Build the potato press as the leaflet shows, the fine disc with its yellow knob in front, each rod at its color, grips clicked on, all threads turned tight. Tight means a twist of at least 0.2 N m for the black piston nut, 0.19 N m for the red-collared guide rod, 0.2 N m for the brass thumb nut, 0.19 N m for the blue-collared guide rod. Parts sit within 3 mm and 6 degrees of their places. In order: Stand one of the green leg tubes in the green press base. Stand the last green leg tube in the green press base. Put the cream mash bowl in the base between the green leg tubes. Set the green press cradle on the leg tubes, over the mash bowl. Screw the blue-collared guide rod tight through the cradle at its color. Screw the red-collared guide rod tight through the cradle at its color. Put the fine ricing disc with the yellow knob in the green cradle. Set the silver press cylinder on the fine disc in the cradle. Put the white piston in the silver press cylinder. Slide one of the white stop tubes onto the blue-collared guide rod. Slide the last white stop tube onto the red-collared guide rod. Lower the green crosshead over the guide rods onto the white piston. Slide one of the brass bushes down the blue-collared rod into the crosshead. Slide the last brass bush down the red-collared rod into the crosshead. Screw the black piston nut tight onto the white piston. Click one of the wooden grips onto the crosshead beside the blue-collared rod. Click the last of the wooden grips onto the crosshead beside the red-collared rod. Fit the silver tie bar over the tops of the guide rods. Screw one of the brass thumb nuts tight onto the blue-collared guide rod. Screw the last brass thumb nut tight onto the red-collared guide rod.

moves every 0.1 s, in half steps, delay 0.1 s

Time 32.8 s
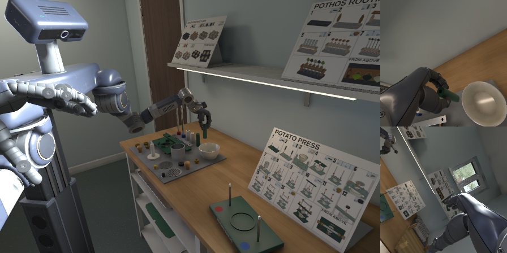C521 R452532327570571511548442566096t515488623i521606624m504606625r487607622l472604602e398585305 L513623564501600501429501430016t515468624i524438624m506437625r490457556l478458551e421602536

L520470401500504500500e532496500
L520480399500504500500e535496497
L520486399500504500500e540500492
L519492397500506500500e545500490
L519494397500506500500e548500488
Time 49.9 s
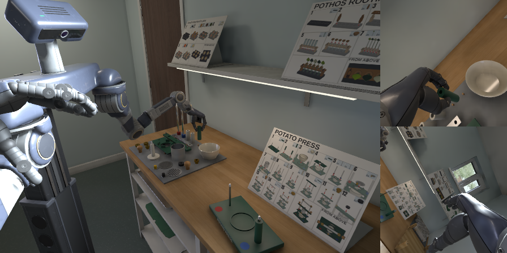C521 R452532327570571511548442566096t515488623i521606624m504606625r487607622l472604602e398585305 L506629571500600500406500467016t515469624i524439625m506438625r490457556l478458551e419610528

L519470403
L519476403
L519478403e514510488
L519478403e518506491
L519480403e522506490
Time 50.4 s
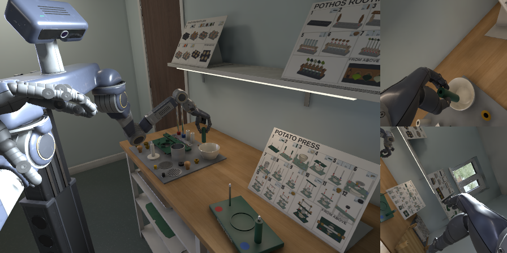C521 R452532327570571511548442566096t515488623i521606624m504606625r487607622l472604602e398585305 L511622544500600501406501467016t515469624i524439625m506438625r490457556l478458551e423614524

L520482401e528504492
L520484401e532502492
L520484401e533496502
L519486403501500498500e539490504
L517486403e547490497
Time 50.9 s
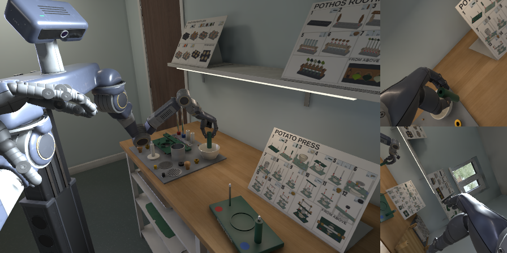C521 R452533326570571511548442566096t515488623i521606624m504606625r487607622l472604602e398585305 L517618516501600501406501467016t515469624i524439625m506438625r490457556l478458551e433613523

L518488401498500499500e556490489
L518488401e561488486
L517490403e565486481
L517492403e567484476
L516492400e568482467
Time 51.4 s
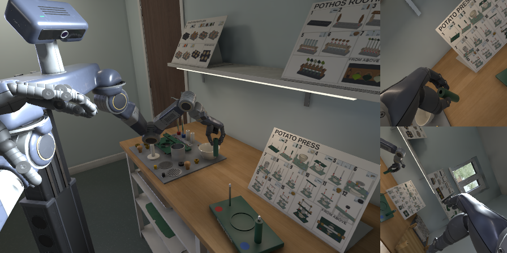C521 R452533326570571511548442566096t515488623i521606624m504606625r487607622l472604602e398585305 L523615488501600500406501467016t515469624i524439625m506438625r490457556l478458551e450610518

L516492400e567480461
L515494402e567480457
L513496401e563480449
L513498403e559480443
L512500407e551480441
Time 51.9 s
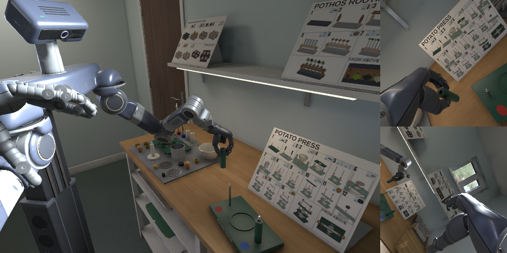C521 R452532326570571511548442566096t515488623i521606624m504606625r487607622l472604602e398585305 L528614460501600500406501467016t515469624i524439625m506438625r490457556l478458551e467604505

L510502419e540484448
L507504439t502490498i498506498m500504499e528488459
L502510463e513496473
L499516483
L499516497
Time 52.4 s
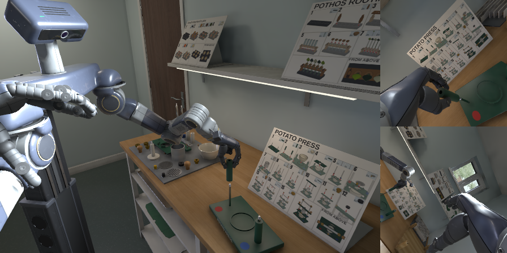C521 R452533326570571511548442566096t515488623i521606624m504606625r487607622l472604602e397585305 L530616442501600501406501467016t516469624i524439625m506439625r490457556l478458551e473602495

hold
L497500503501498498500
L497498501
hold
L499500502
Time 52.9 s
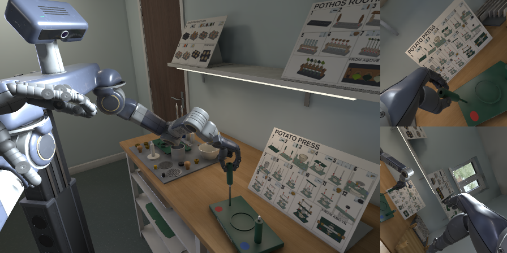C521 R452533326570571511548442566096t515488623i521606624m504606625r487607622l472604602e397585305 L530617442502600501406502466016t516469624i524439625m506439625r490457556l478458551e473603495

L501502504499500502500
L501504504501500504500
L501502504
L501504504
L499504504t500490497
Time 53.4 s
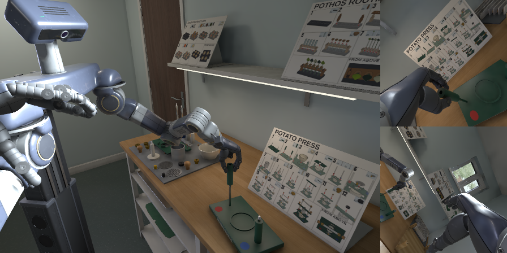C521 R452533326570571511548442566096t515488623i521606624m504606625r487607622l472604602e397585305 L531618442500600501406500466016t516469624i524439625m506439625r490457556l478458551e473603495

L497504503
L497504501
L497506501
L497508501
L499510504
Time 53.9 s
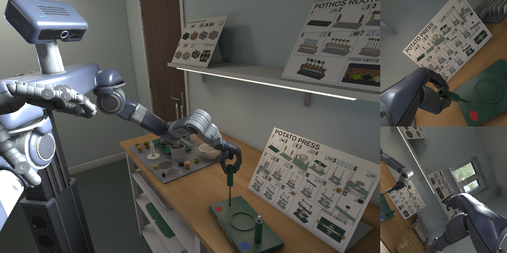C521 R452533326570571511548442566096t515488623i521606624m504606625r487607622l472604602e397585305 L530620442500600501406500466016t516469624i524439625m506438625r490457556l478458551e472603495

L499510504
L499508504
L497508503
L497506501
hold
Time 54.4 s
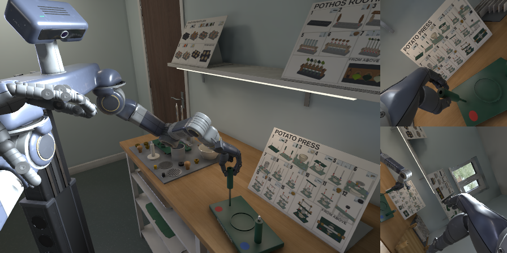C521 R452533326570571511548442566096t515488623i521606624m504606625r487607622l472604602e398585305 L530623442500600501406500466016t516469624i524439625m506438625r490457556l478458551e471605495

hold
hold
hold
L499498504
L498496506
hold
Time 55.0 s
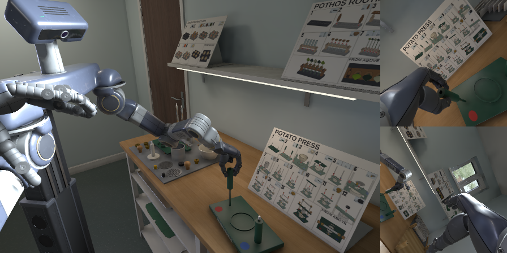C521 R452533326570571511548442566096t515488623i521606624m504606625r487607622l472604602e398585305 L531623442500600501406500466016t516469624i524439625m506438625r490457556l478458551e471605495

hold
Lt499490497
hold
L499500502502500501500
L499508502
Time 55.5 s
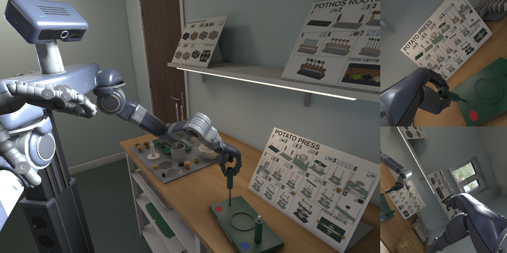C521 R452533326570571511548442566096t515488623i521606624m504606625r487607622l472604602e398585305 L531623442500600502406500466016t514469624i524439625m506438625r490457556l478458551e471605495

L497518501
L497536501
L497554501501500498500e481516506
L497564503
L499564504
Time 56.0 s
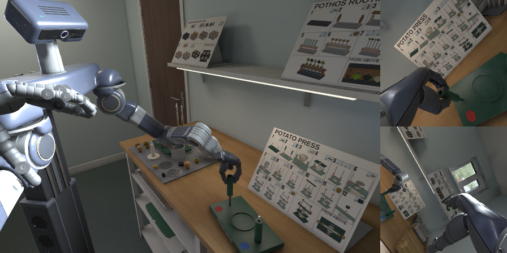C521 R452533326570571511548442566096t515488623i521606624m504606625r487607622l472604602e397585305 L530635442500600503406501466016t514469624i524439625m506438625r490457556l478458551e467609496

L499552504
L497536501
L497522501500500500500
L499514504
L499506504
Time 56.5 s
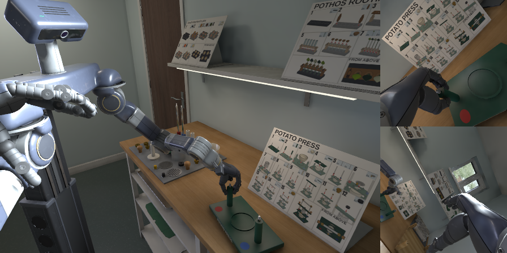C521 R452533326570571511548442566096t515488623i521606624m504606625r487607622l472604602e398585305 L531645442500600503406501466016t514469624i524439625m506438625r490457556l478458551e462612496

Lt502490497
hold
hold
L497500501t500495499i499503499m500502499
Lt499500500i500501500m500499500
